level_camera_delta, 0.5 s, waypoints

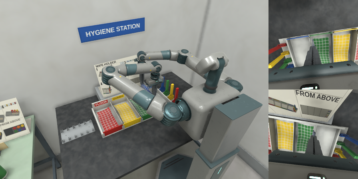R 40 792 1157, 0 100 0, 89 0 45, 2. L 132 792 972, 0 100 0, -90 0 -44, 2. Base. Camera 982, -2 60 80, 100 4 0

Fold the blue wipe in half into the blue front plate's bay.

R492532505500501500499 L492532506500500500499
